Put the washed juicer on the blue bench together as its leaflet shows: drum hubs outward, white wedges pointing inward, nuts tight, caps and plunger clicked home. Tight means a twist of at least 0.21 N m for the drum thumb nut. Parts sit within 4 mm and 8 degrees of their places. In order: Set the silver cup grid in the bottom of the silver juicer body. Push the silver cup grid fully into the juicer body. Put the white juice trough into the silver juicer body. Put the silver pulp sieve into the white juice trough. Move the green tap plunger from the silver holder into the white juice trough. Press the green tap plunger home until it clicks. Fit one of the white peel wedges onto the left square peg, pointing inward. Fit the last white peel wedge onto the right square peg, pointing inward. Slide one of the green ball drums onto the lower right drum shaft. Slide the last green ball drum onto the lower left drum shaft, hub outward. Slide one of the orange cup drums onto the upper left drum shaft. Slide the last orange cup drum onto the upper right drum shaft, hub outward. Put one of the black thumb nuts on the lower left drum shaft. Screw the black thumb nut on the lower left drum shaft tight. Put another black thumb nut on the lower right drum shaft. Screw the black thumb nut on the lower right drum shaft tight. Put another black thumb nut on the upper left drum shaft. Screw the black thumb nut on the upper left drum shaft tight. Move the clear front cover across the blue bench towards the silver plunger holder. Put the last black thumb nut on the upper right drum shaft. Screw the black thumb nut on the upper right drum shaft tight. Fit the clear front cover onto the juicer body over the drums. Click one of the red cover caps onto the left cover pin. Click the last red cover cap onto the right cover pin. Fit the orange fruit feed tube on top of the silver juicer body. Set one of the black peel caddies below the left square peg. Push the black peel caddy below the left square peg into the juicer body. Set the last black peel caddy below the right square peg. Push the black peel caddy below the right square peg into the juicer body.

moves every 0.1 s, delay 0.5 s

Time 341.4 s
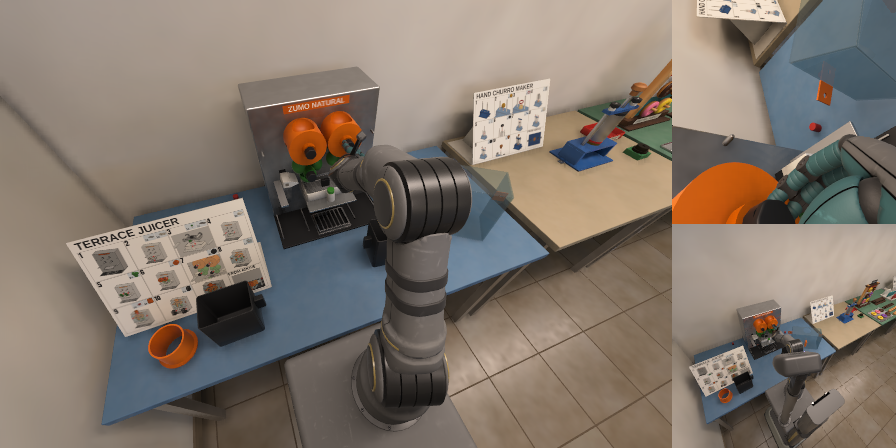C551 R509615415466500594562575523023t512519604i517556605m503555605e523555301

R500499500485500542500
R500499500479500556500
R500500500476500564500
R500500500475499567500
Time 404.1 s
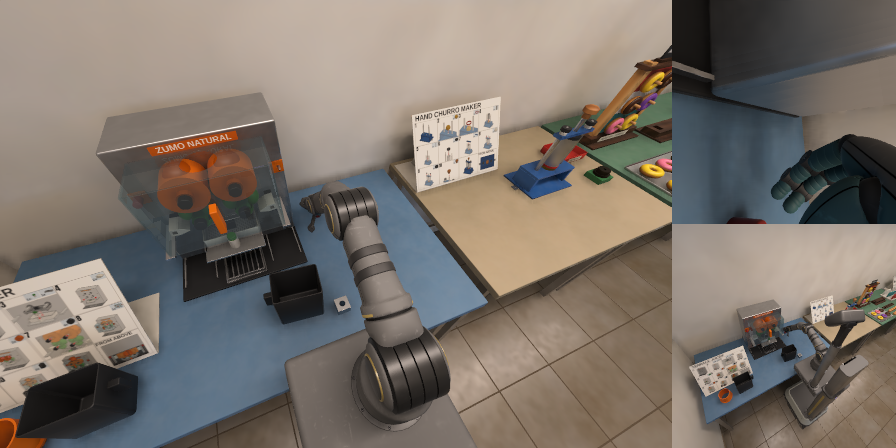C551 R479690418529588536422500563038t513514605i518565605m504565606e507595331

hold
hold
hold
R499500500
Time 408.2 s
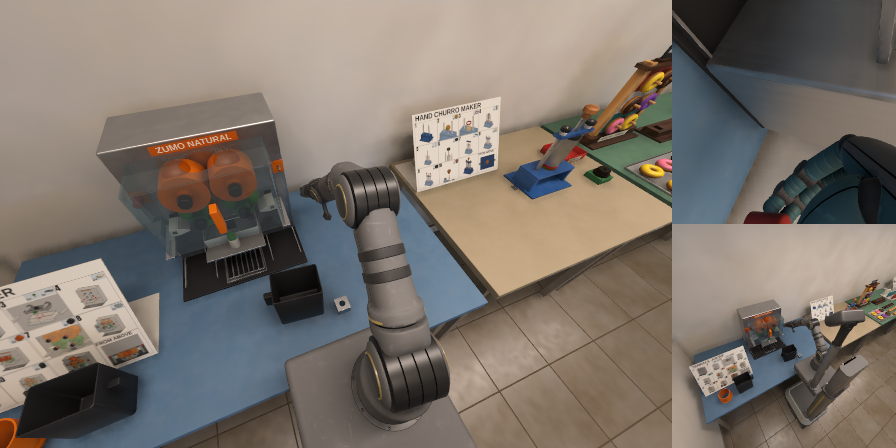C551 R483662415534565568406519529014t513524605i517550605m503553605e512576322

R496464480514474477500e521481476
R494467480514473477500e520484477
R493471480514473478500e520487479
R492474480514473478500e521490482
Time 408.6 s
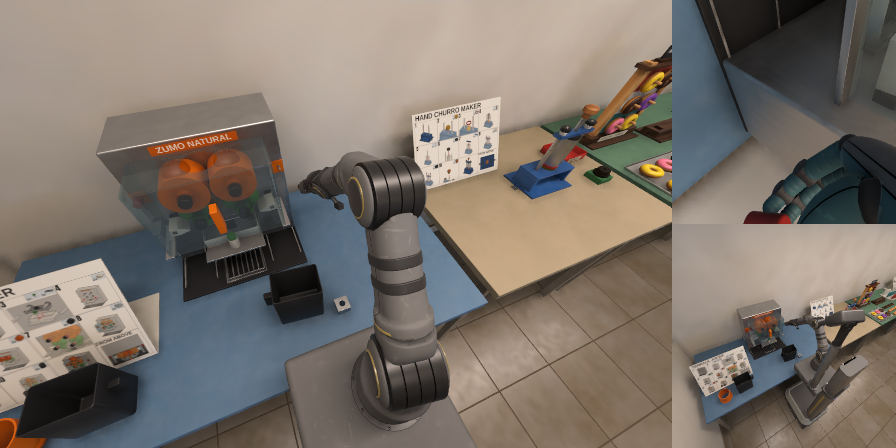C551 R483645410524545586408540504014t513524605i518550605m503552605e517564313

R491477480514474478500e520492484
R489480481514473478500e510492483
R487484482514473478500e500492483
R486488483514473478500e493493484
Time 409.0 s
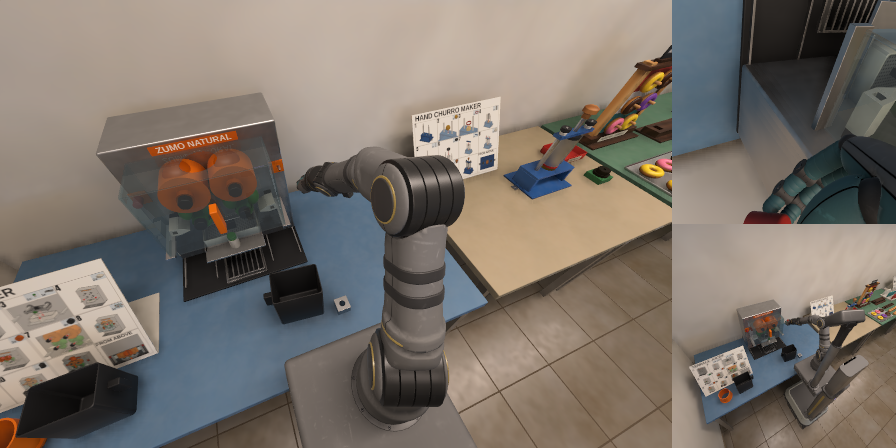C551 R481632403505526596423563487014t513524605i518550605m503552605e523557305

R484491485514473478500t499508498i500497499
R483495487514473478500t499507498i500498499
R482500491514474479500
R481504495514475479500
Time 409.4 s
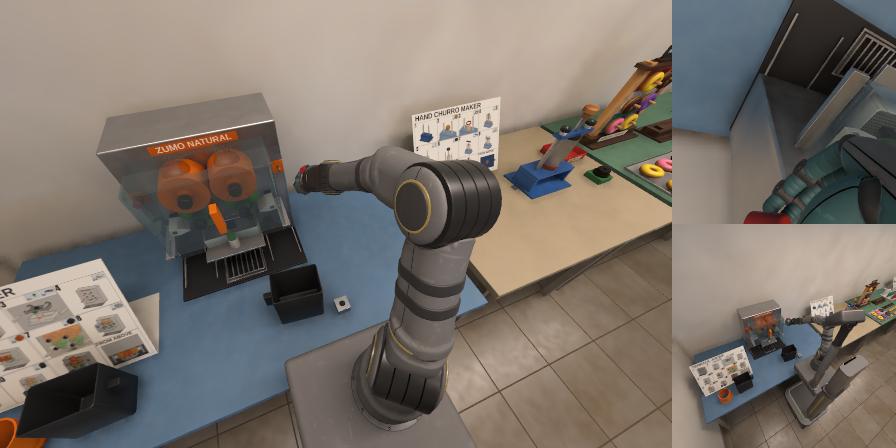C551 R477624397480512597447582479014t513524605i518550605m503552605e529554299

R481507501513477481500m500496499
R483508506511480484500
R489507507507486489500
R495504504
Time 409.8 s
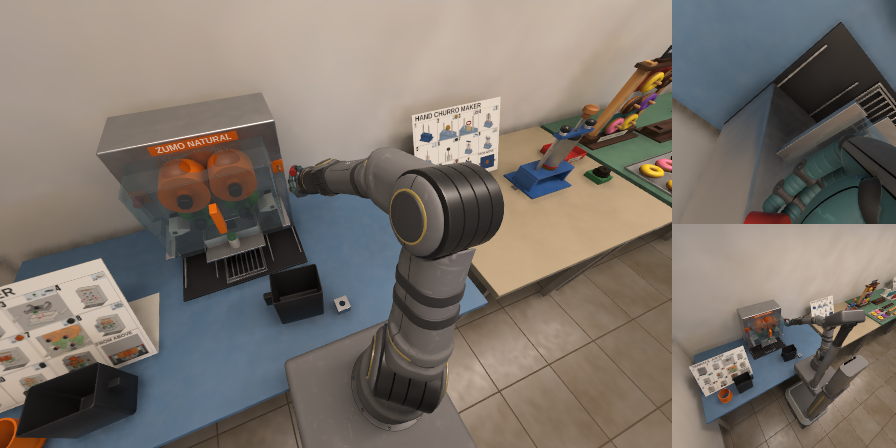C551 R471621391453506588476595481015t513524605i518550605m503552605e527552294

hold
hold
hold
hold
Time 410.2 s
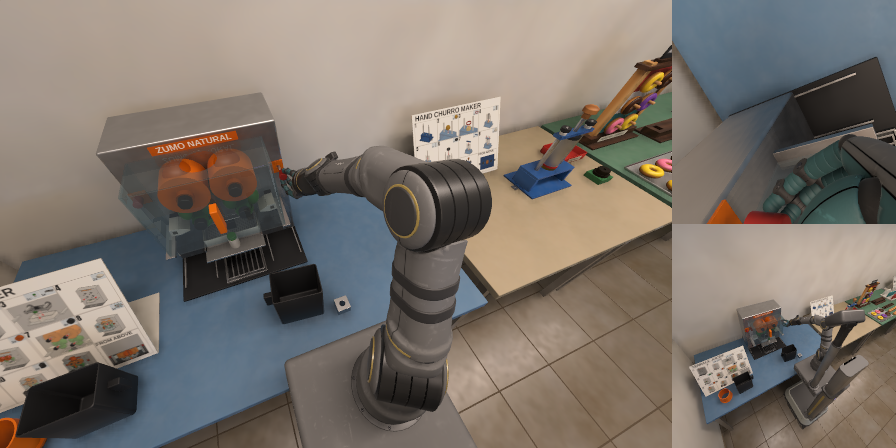C551 R464624391433506574500600492015t513524604i518550605m503553606e526553297

hold
R499500503500501500500
R498500506500502500500
R498500507
R498499506
R499499505
R498499505
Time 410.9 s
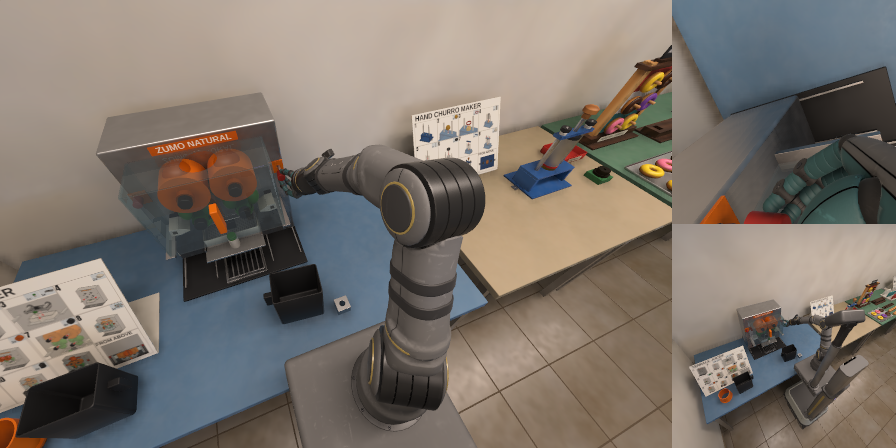C551 R463624391431507572503600494015t513524604i518550605m503553606e525554299

R498500506
R498500506
hold
R500500503
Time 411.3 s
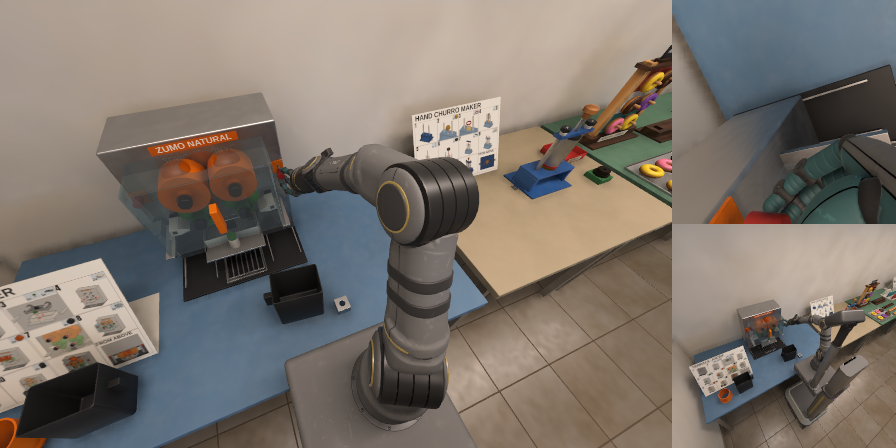C551 R462624393432507573503600494015t513524604i518550605m503553606e524555300

hold
hold
hold
R499500503t500508498i499497499m501495497
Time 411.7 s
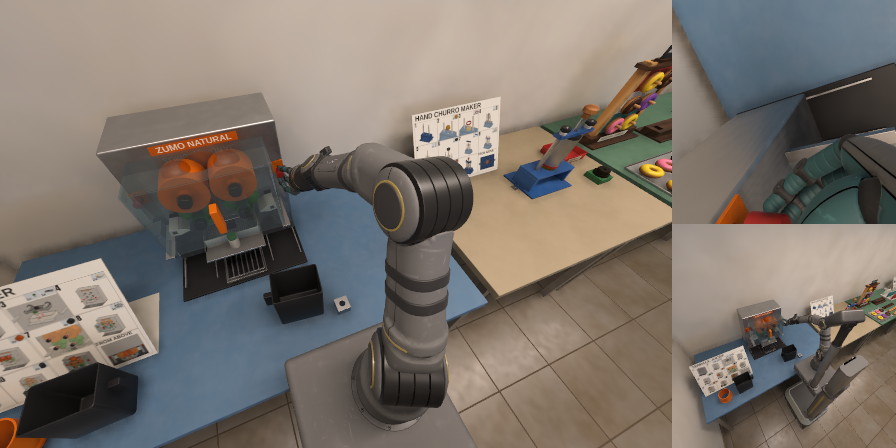C551 R462624395432507573503600494015t512524604i518550605m503553606e523555301

R498500506t500511497i499494499m501493497
R497500507t501512497
R497500507
R497500507t501513497i500494498
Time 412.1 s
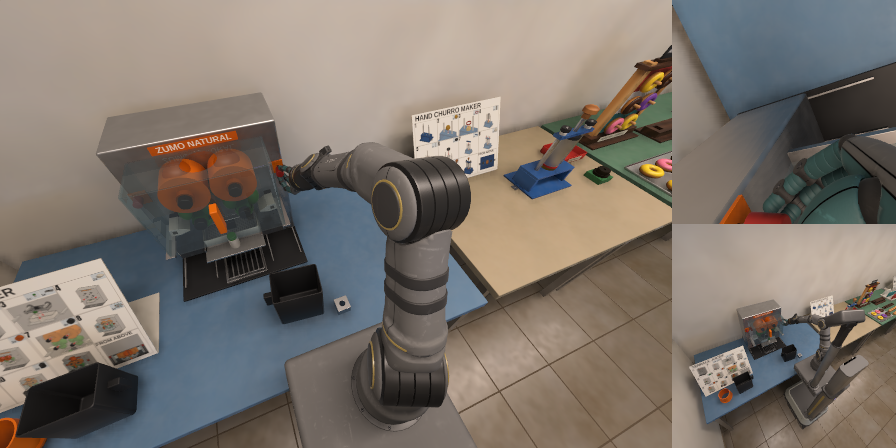C551 R462624396432507573503600494015t512524604i518550605m503553606e523556302

R496500508t501515496i500493497m500493497
R497500507t500516496i499492497m500492497
R496500508t500517495i499492497
hold
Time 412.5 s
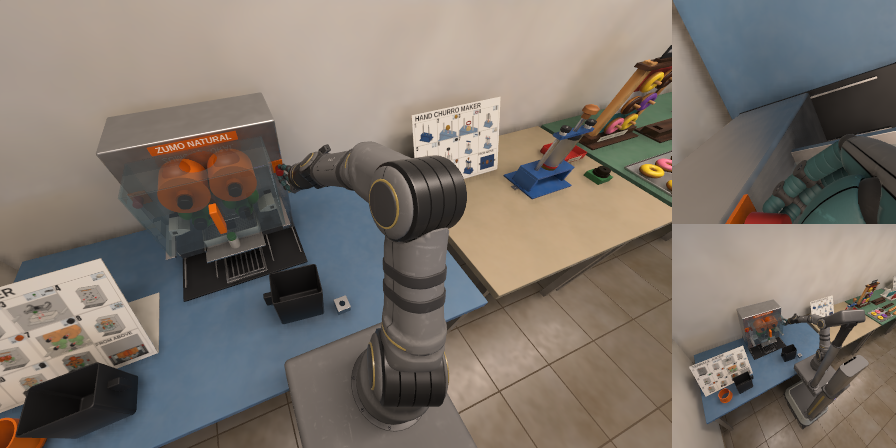C551 R461624397432507573503600494014t512524604i517549605m504552605e522556303

hold
hold
hold
R497500502
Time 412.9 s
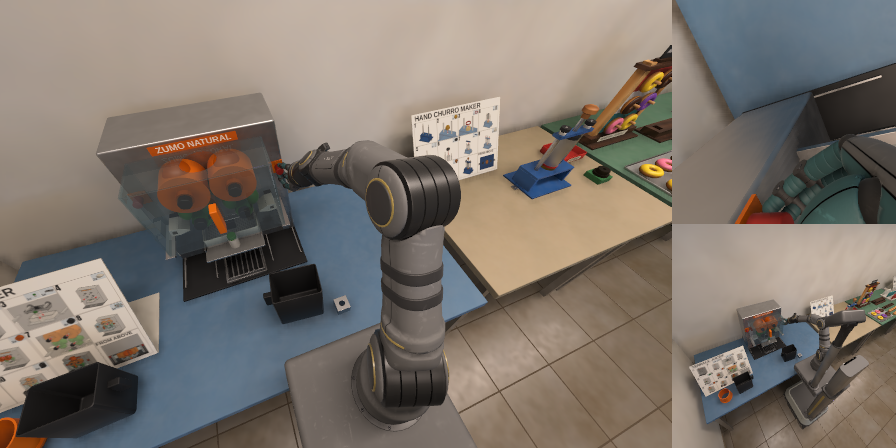C551 R460624399432507573503600494013t512525605i517549605m504552605e521557304

R498500499
R499500497
R500500495
hold
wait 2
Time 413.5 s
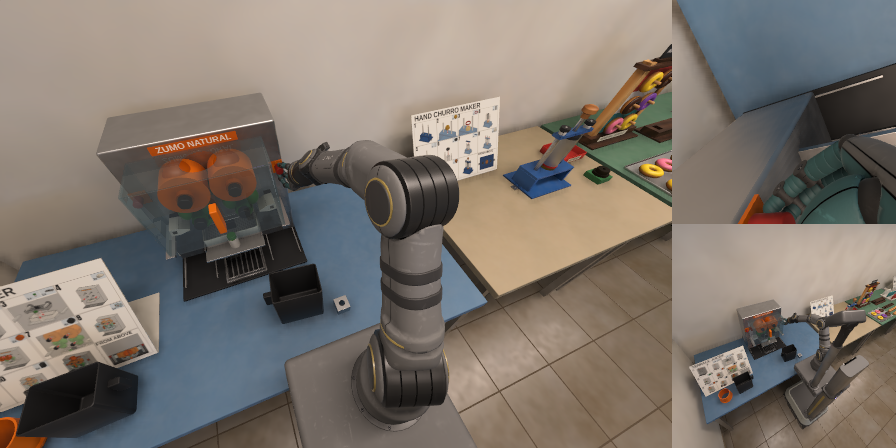C551 R460624399432507573503600494013t512525604i517549605m503552605e521557305

hold
R499500499t501508498i500496499m500495498
R499500501t499500500i500499500m500499500
R499500502t500499500i500501500m500501500
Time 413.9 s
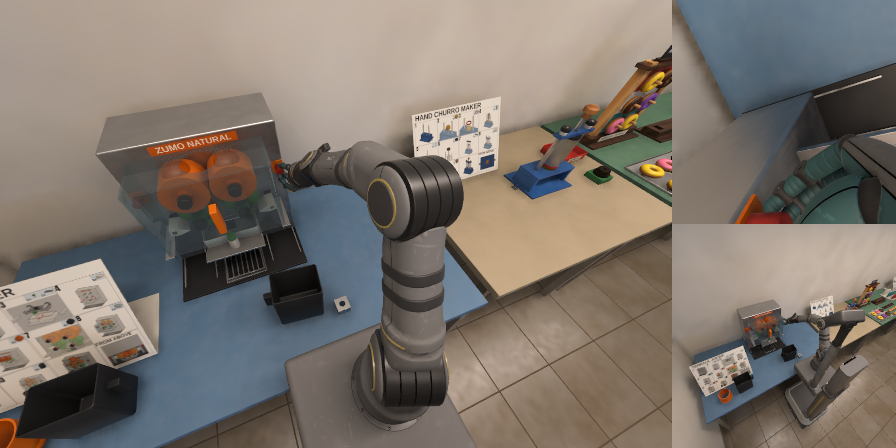C551 R461624398432507573503600494013t513525605i518549605m503553606e522557303

Rt500499500i500502500m500502500
Rt500498500i500502500m500502500
Rt500497500i500503500m500503500
Rt500494499i500508499m500506499
Rt500496499m500504499
Rt500498500i500505500
R501500499
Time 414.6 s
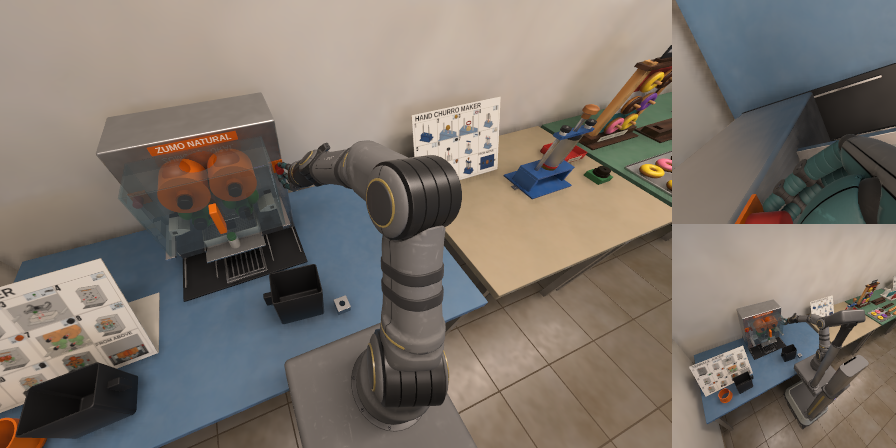C551 R461624399432507573503600494017t513523605i518551605m503554606e522557304

R503500494t500501500
R505500489t500501500
R507499485
R506500484
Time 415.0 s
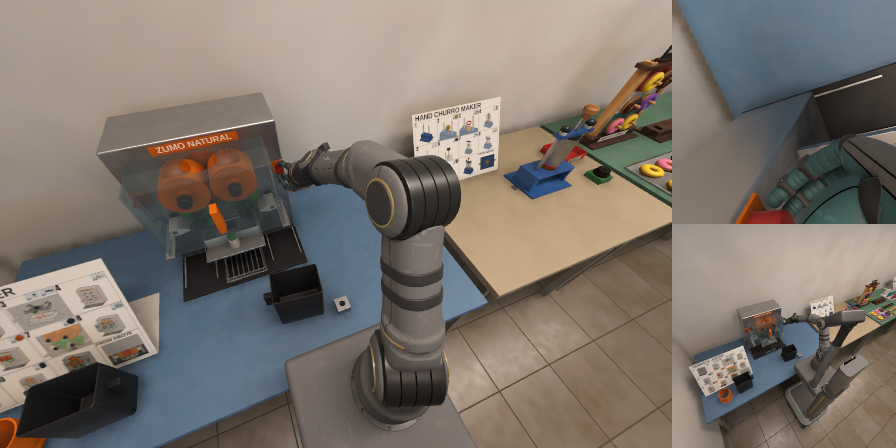C551 R460624399432507573503600494027t513519604i518558605m503559605e522557304

R505500489
R503500494
hold
hold
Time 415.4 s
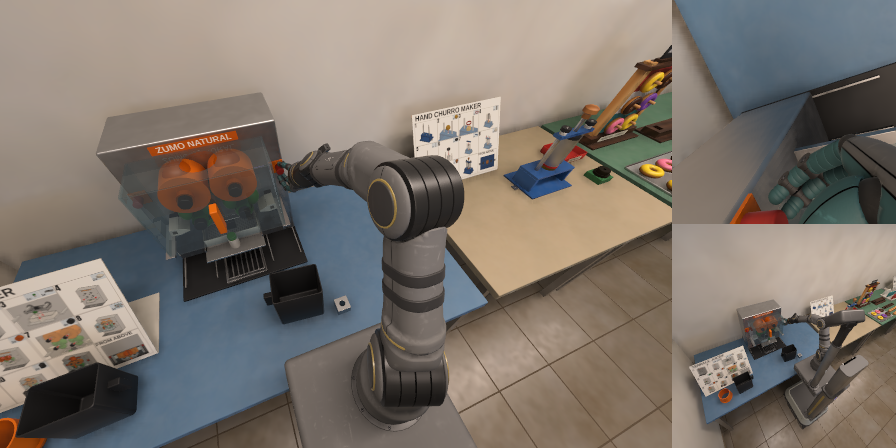C551 R461624397432507573503600494028t513519604i518560605m503560605e523556302

hold
R503500494
R506500486
R510500475
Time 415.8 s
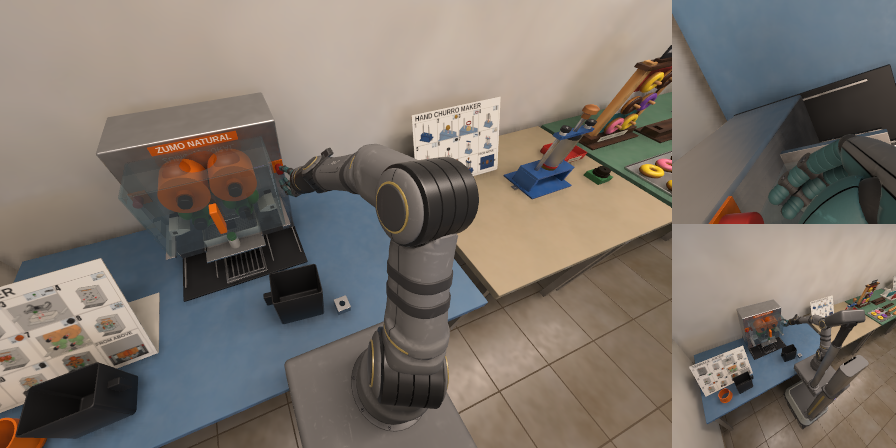C551 R463624393432507573503600494028t513519604i518560605m503560605e524555300

R514499466
R516500461
R516501461
R511502472
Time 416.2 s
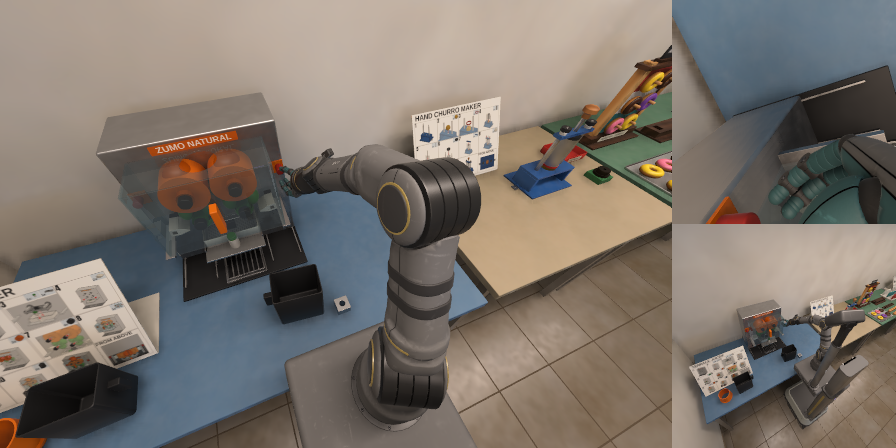C551 R463624392432507573503600494028t513519604i518560605m503560605e525554299

R506501485
hold
hold
hold
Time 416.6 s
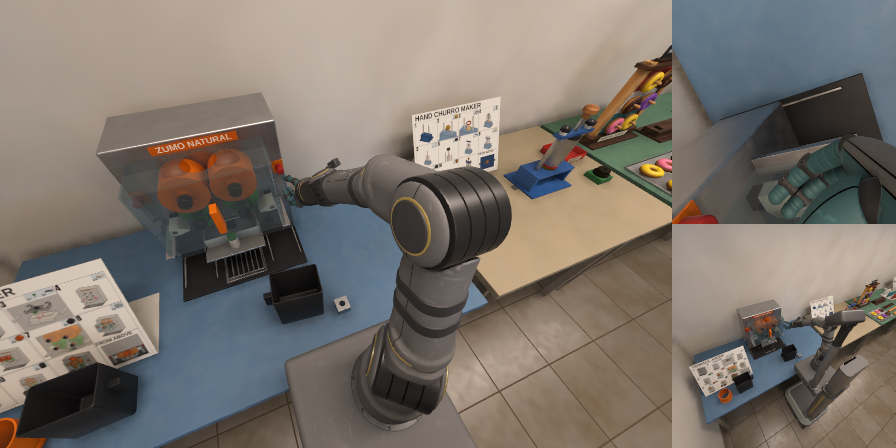C551 R467624381432507573503600494028t513519604i518560605m503560605e527551291

B499500500
B490501500
B475503501
B462505502
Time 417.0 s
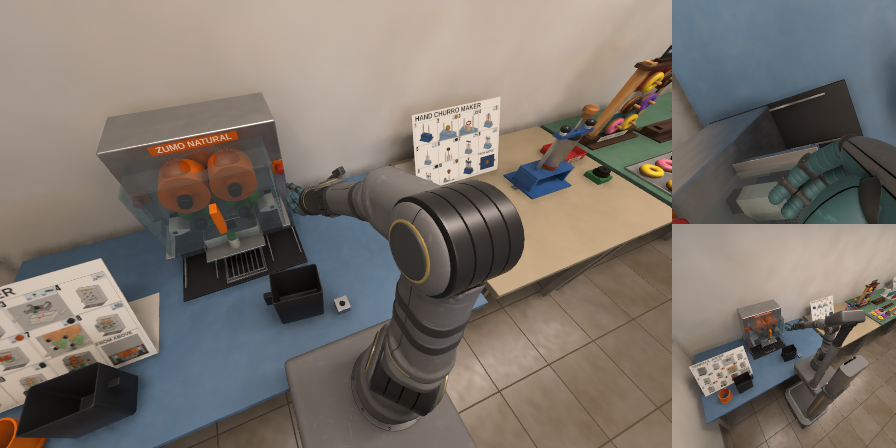C551 R470624375432507573503600494028t513519604i518560605m503560605e525549283

B455506502
B457506502
B468504501
B485502501
B497506500
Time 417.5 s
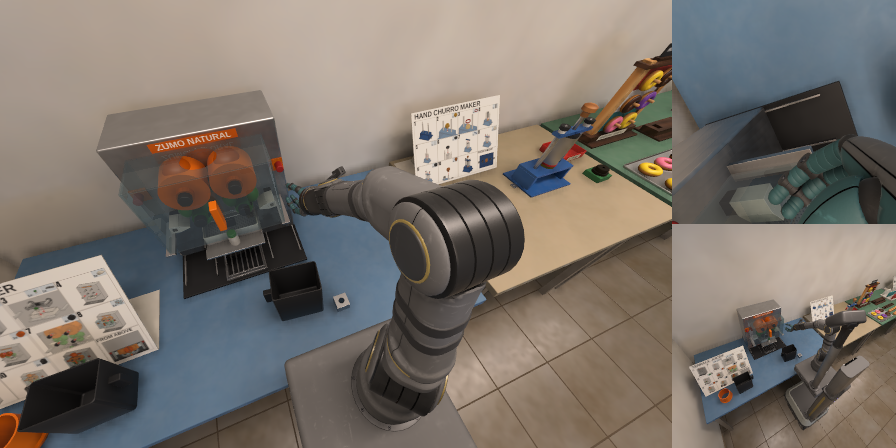C551 R470625375432507573503600493028t513519604i518560605m503560605e525549281

B501516500
B501528500
B501539500
B501549499
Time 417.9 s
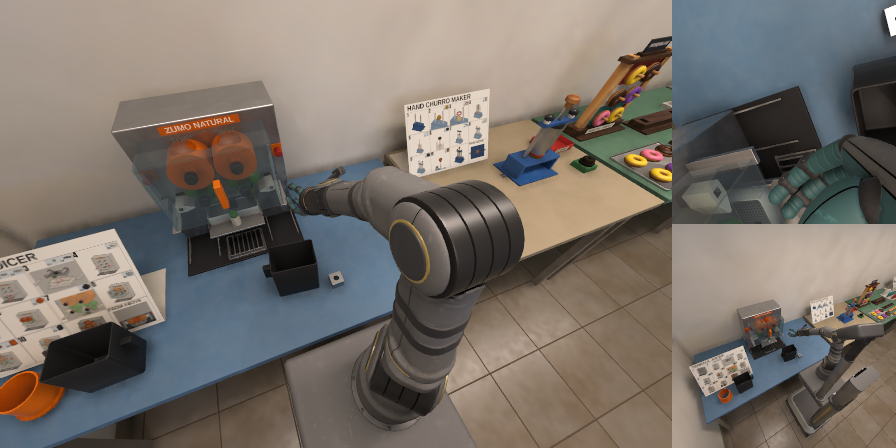C551 R470624376432506573503600494028t513519604i518560605m503560605e525549285

B501556499
B501562499
B501565500
B501565500
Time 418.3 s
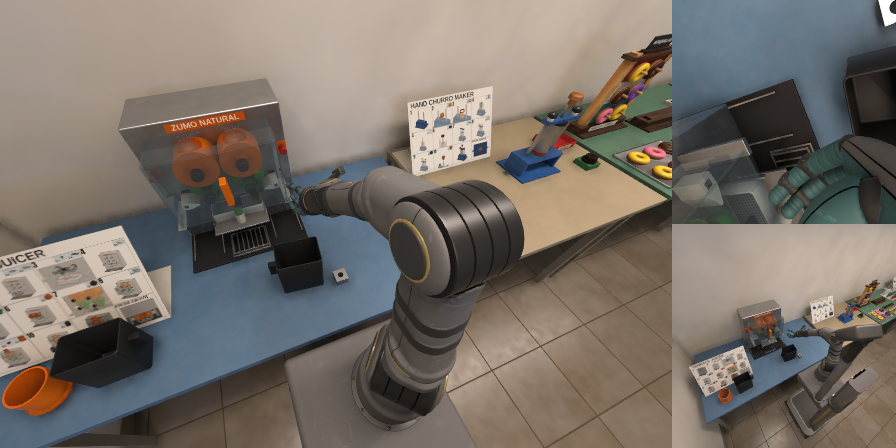C551 R469624375432507573503600494028t513519604i518560605m503560605e524549283

B502563499
B502558499
B501551500
R502500501 B500543500
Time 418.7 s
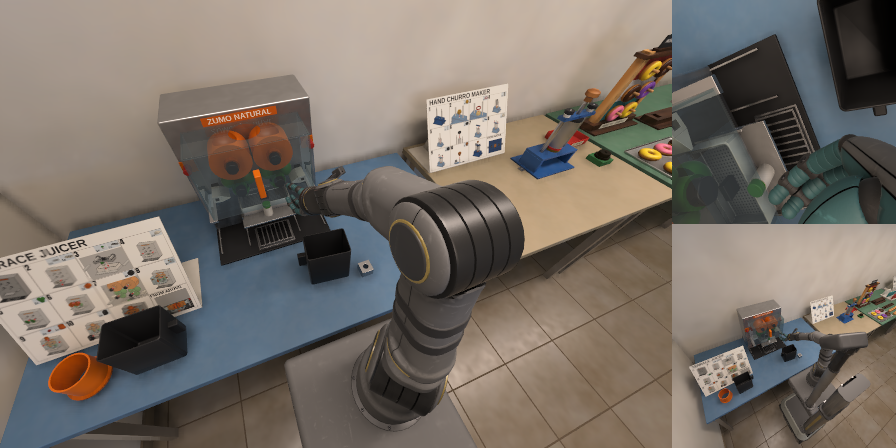C551 R469624375432507573503600494028t513519604i518560605m503560605e525549283

B500533499
B501521499
hold
hold
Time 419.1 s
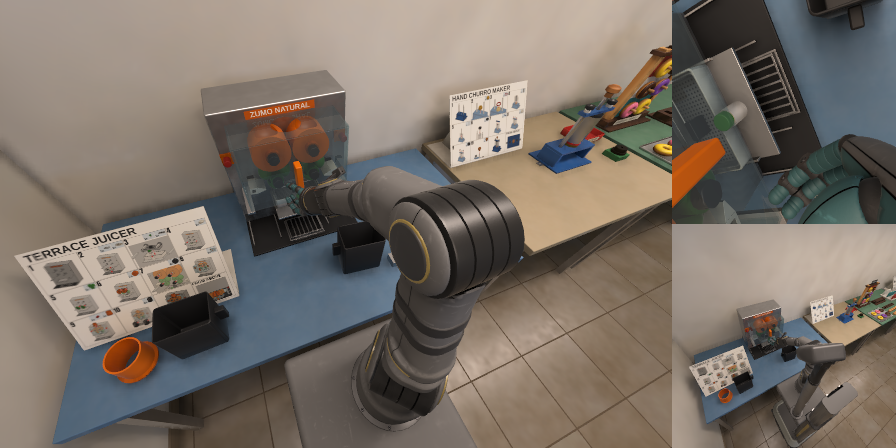C551 R470624375432507573503600494028t513519604i518560605m503560605e526549283

hold
hold
hold
hold
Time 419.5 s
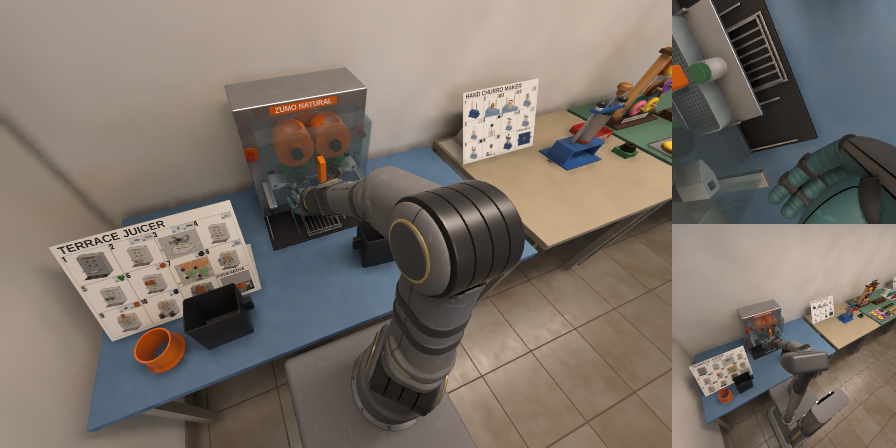C551 R470624376432507573503600494028t513519604i518560605m503560605e526549284

hold
R488501497493507507500t500502500i500498500m500498500
R475502493486514513500t500509498i500495499m500497499
R464504488480520518500t500502500i500498500m500498500
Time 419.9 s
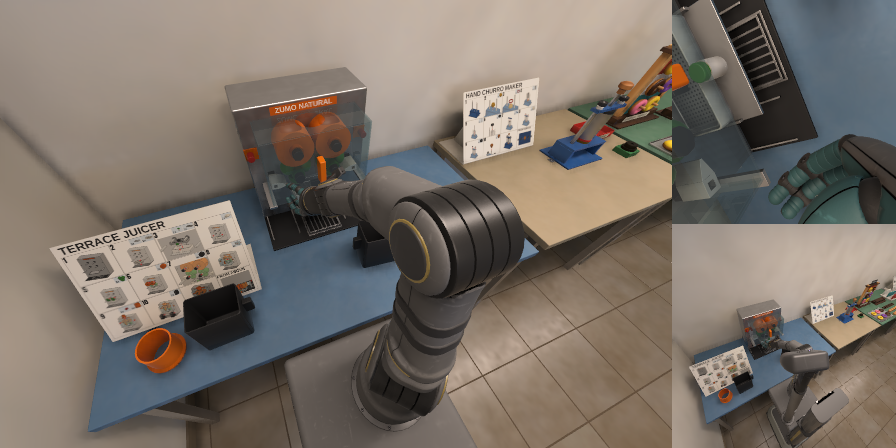C551 R470624375432507573503600494028t513519604i518560605m503560605e525549283

R459505484478522520500t500504500i500497500m500498500
R457505479478523521500t501513496i499491498m500495499
R456506476478523521500t500501500i500499500m500499500e486502503
R457506473478522520500t500496501e481501499
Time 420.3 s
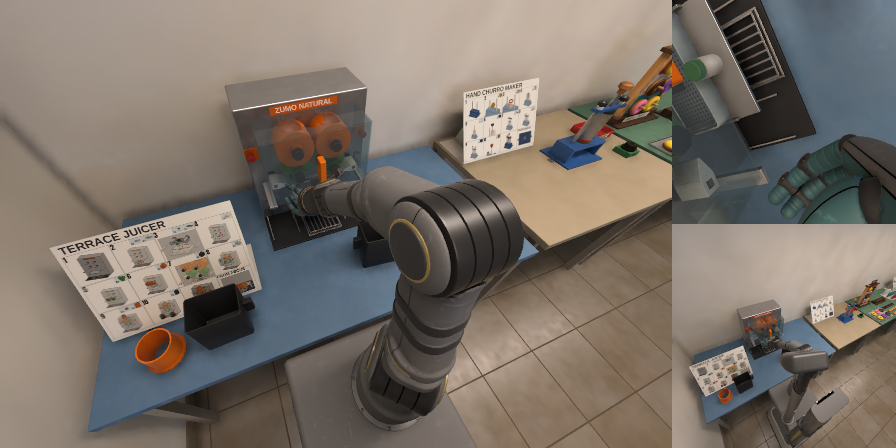C551 R468624375434507575499599490026t513520604i518559605m503559605e525549283

R458506471478521520500e478501495
R459506469478521520500e477501492
R459507467478521520500e475502490
R459508464478522520500e474503488
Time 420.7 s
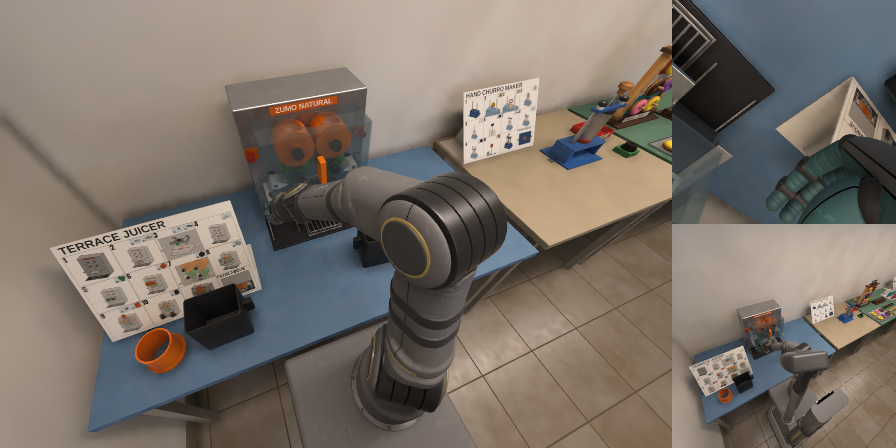C551 R455626370452514587473591470010t513530602i517552604m503555604e523550286

R459509462478522520500e475504487
R459508460478522520500e478504489
R459509459478522521500
R460510457478523521500
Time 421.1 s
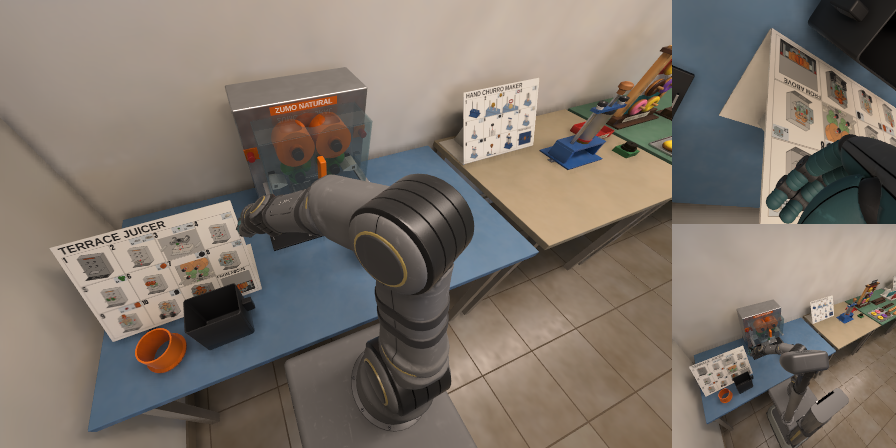C551 R442629361470528591445573460019t513524604i518555605m503556605e517550285

R462511456477523521500
R463512455477522521500
R465513455477522521500
R466515454477522521500
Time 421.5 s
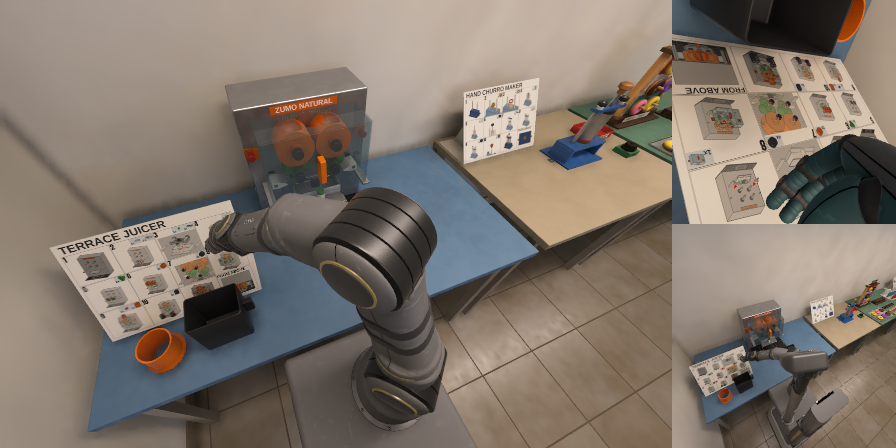C551 R429633348485545588421548462020t513523604i518555605m503556605e509551281

R467516454478522521500
R469518453478522521500
R471519452477523521500
R473522452477523521500
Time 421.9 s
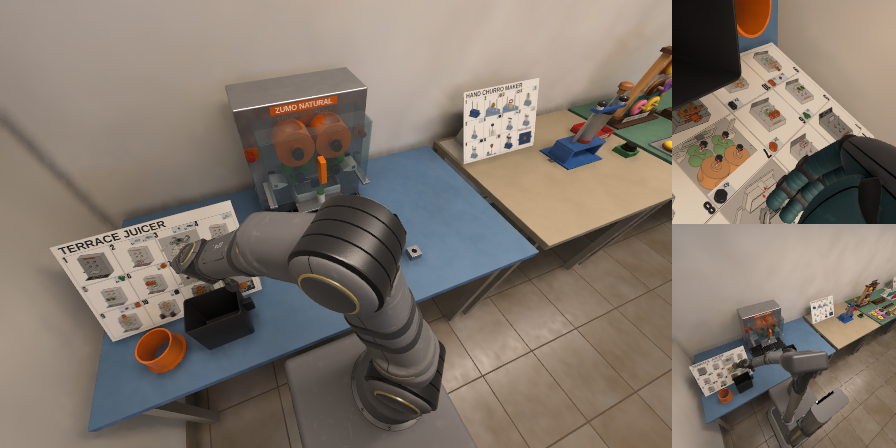C551 R417637333494564577405519476020t513523604i518555605m503556605e503553281

R475525452477523521500
R477529452478522521500
R480533453478522522500
R485541458478522522500e468528494
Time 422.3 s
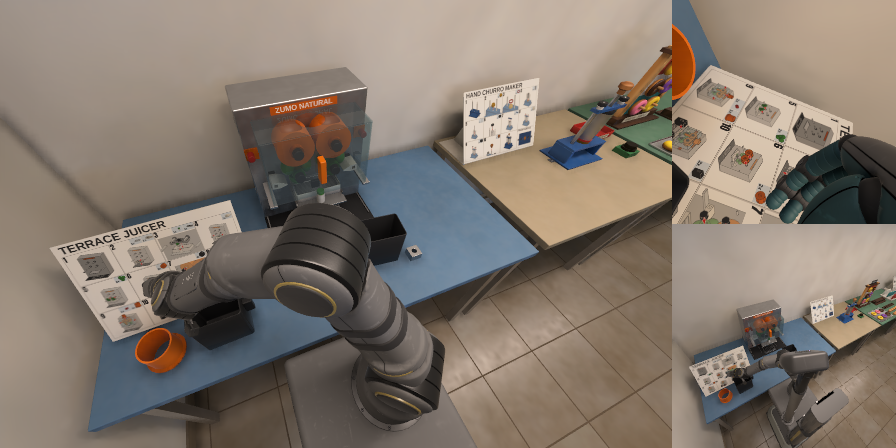C551 R406644317495580560400493500020t513523604i518555605m503556605e496556282

R490549464477522521500e466533494
R495542475482518516500e473528496
R498526486489511510500
hold
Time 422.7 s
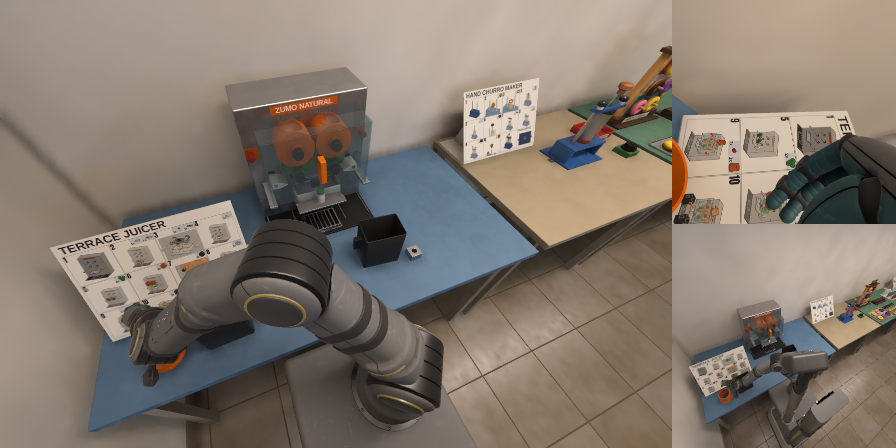C551 R398653301488591540408475530020t513523604i518555605m503556605e488562281

R501503499
hold
hold
R502511502
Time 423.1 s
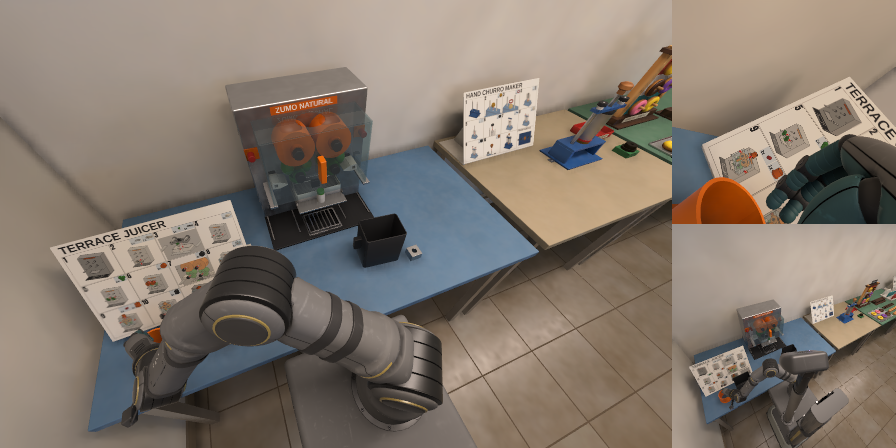C551 R394667289476594523425467557020t513523604i518555605m503556605e477571280

R502522502
R502529502
R501528502
R501523501
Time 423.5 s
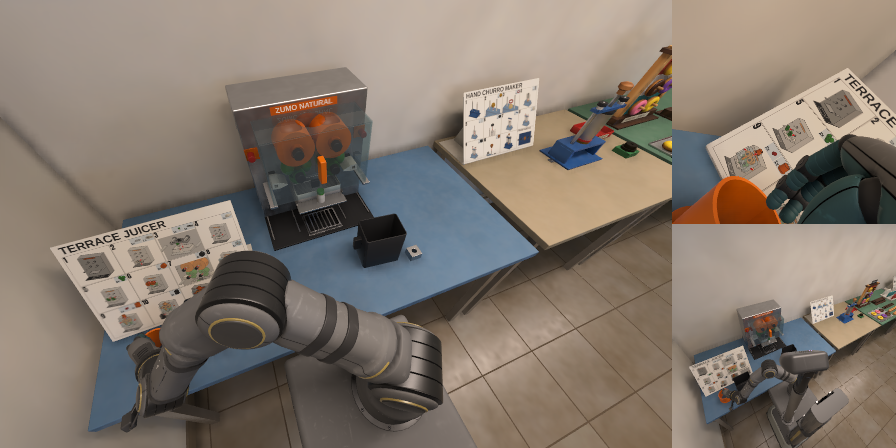C551 R394669288473594521427466559020t513523604i518555605m503556605e476573279

R501517501
R501511501
hold
hold
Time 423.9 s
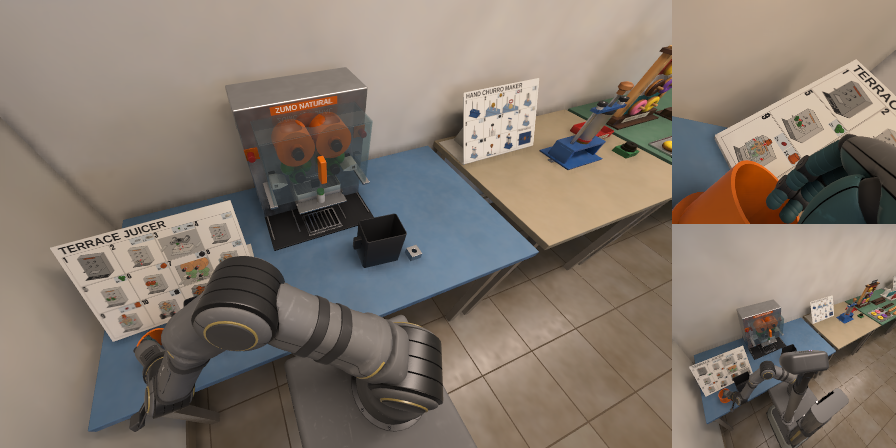C551 R394675288474594521427466559020t513523604i518555605m503556605e473577280

hold
R501499500
hold
Rt500505500i500496500m500496500
